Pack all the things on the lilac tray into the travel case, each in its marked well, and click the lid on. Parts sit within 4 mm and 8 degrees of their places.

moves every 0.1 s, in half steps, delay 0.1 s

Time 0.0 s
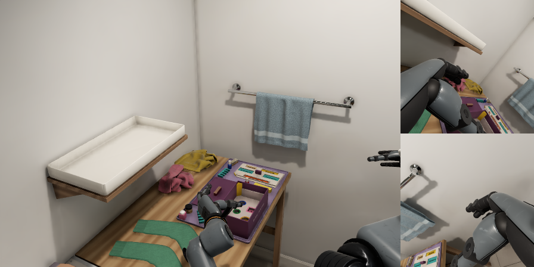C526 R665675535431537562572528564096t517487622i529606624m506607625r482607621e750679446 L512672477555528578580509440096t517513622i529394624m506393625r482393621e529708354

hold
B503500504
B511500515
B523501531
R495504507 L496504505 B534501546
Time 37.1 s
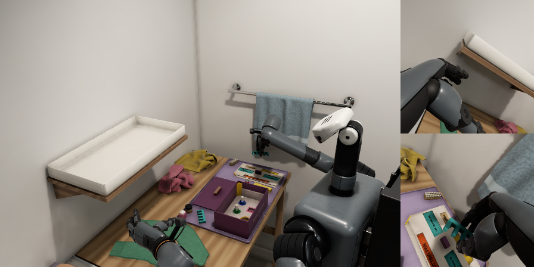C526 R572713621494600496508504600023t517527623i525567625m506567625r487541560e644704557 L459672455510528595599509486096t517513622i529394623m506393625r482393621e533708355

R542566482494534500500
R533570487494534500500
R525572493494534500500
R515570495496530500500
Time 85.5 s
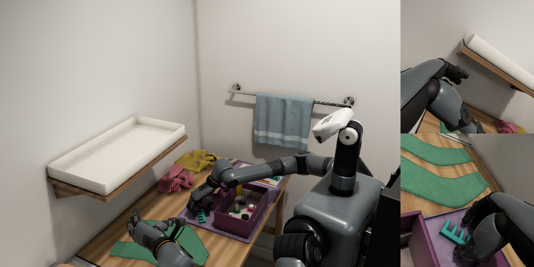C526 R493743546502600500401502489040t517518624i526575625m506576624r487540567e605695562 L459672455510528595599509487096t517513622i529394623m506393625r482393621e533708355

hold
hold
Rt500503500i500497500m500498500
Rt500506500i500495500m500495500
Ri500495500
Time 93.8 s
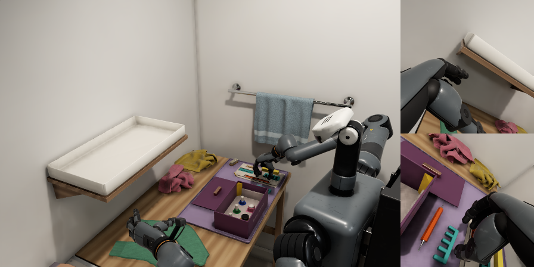C526 R569727592503600501427501568040t516519623i526576625m506575624r487540567e670651552 L459672455510528595599509487096t517513622i529394623m506393625r482393621e533708355

R500496500500536500500
R500502500500536500500
R500508500500536500500e490540515
R498510499500536500500
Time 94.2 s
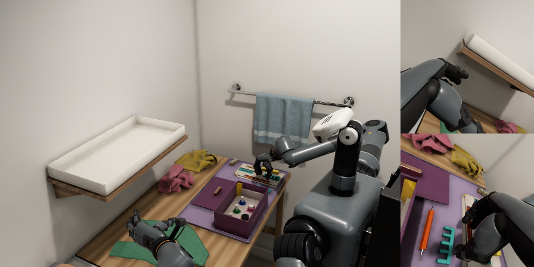C526 R569727592502600500448501586040t516519623i526576625m506575624r487540567e669658555 L459672455510528595599509487096t517513622i529394623m506393625r482393621e533708355

R498510499500536500500
R500512500500538500500
R500510500502538501500
R500510500500536500500
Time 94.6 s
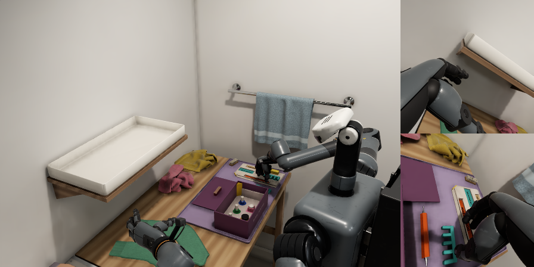C526 R569729592502600500475500597040t516519623i526576625m506575624r487540567e665668558 L459672455510528595599509487096t517513622i529394623m506393625r482393621e533708355

R500510500500536500500
R500510500500536500500
R501512498500536500500
R500510500500536500500
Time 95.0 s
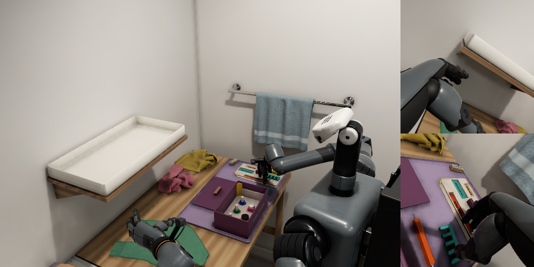C526 R569731592502600500502500600040t516519623i526576625m506575624r487540567e659678561 L459672455510528595599509487096t517513622i529394623m506393625r482393621e533708355

R500510500500536500500
R498510499500536500500
R498512499501536498500
R500510500501536498500e463522507
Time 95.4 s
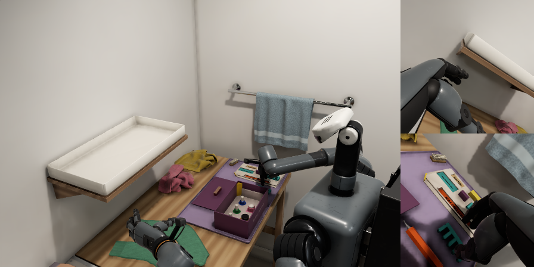C526 R568733591501600500530499595040t516519623i526576625m506575624r487540567e652685562 L459672455510528595599509487096t517513622i529394623m506393625r482393621e533708355

R500510500500536500500e467508508
R500510500500534500500e470500510
R500510500500532500500e474504507
R500506500500526500500e480494507
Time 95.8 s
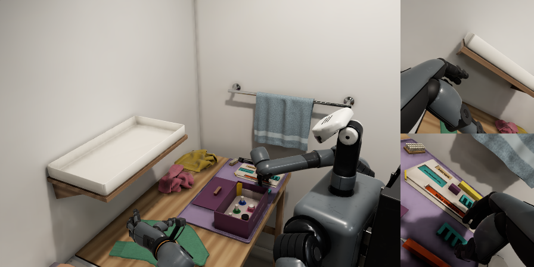C526 R568736591502600500554499584040t516519623i526576625m506575624r487540567e645688564 L459672455510528595599509487096t517513622i529394623m506393625r482393621e533708355

R500504500500518500500e488482508
hold
hold
hold
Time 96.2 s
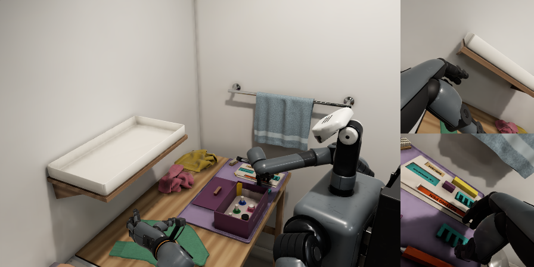C526 R569736591502600501563498577040t516519623i526576625m506575624r487540567e642686565 L459672455510528595599509487096t517513622i529394623m506393625r482393621e533708355

R500516500498500499500e497492503
R501532498e499488504
R500534500499500502500e502496501
R500530500e501506498
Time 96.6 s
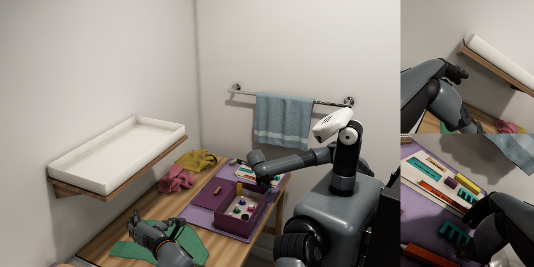C526 R569741591502600500563499577040t516519623i526576625m506575624r487540567e641685566 L459672455510528595599509487096t517513622i529394623m506393625r482393621e533708355

R500518500
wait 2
Rt500503500i500498500m500498500
Rt500505500i500495500m500496500
hold
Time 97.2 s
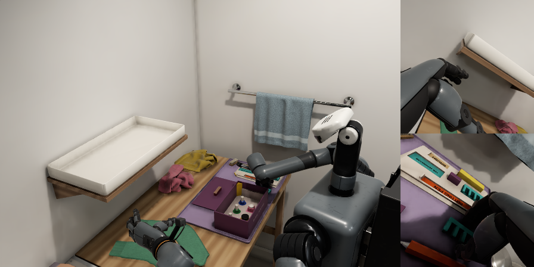C526 R569744591501600500563499578040t516519623i526575625m506575624r487540567e641686566 L459672455510528595599509487096t517513622i529394623m506393625r482393621e533708355

Rt500504500i500495500m500496500
Rt500504500i500495500m500496500
Ri500495500m500496500
Rt500501500i500495500m500496500
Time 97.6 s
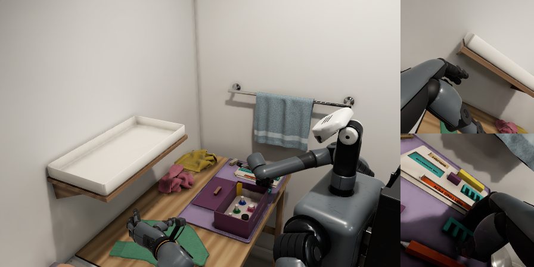C526 R569744591501600500563499578029t516524623i526570625m506570624r487540567e641686566 L459672455510528595599509487096t517513622i529394623m506393625r482393621e533708355

Rt501501500i500499500m500501500
Rt501505499m500500499r500500498
Rr500500497
R500498500t500506499i500498499m500498500
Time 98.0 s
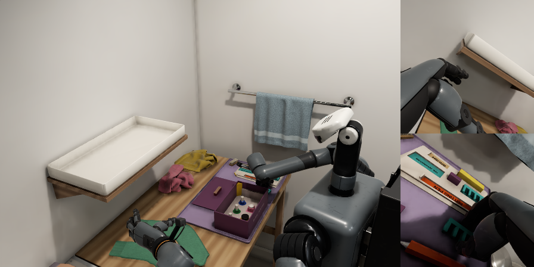C526 R569744591501600500563499578027t517525623i525568625m506569624r487540566e641686566 L459672455510528595599509487096t517513622i529394623m506393625r482393621e533708355

R500484500t500504499i500496499m500497500r500500497
R500470500r500500497e498478506
R500468500e501468507
R501472498i500498500r500501498e502474505
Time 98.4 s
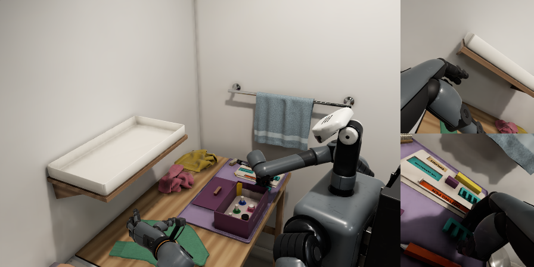C526 R568740591501600500563499577025t516526623i525567624m506568624r487540562e642684566 L459672455510528595599509487096t517513622i529394623m506393625r482393621e533708355

R501484498498500499500e501486503
hold
hold
R500500500
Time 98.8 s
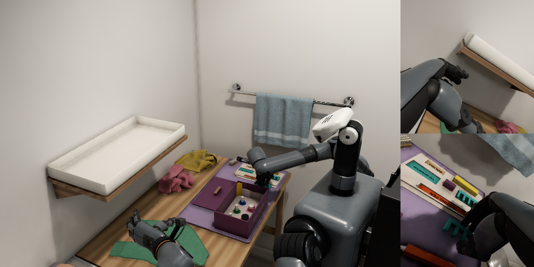C526 R569737591501600499563500577024t517526623i525567625m506567624r487541561e642680567 L459672455510528595599509487096t517513622i529394623m506393625r482393621e534708355

R499496502
R496480509501500498500e496480505
R494464521501498498500e491468507
R484458550503496497500e482472508
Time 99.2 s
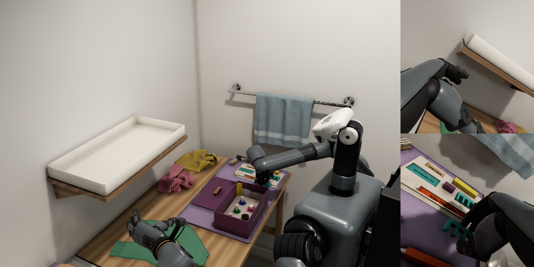C526 R568734593502600499563499578024t517527623i525567625m506567624r487541561e641679567 L459672455510528595599509487096t517513622i529394623m506393625r482393621e534708355

R474466576504494495500e471482508
R467480592504494495500
R468492597504494495500
R468506597504492495500
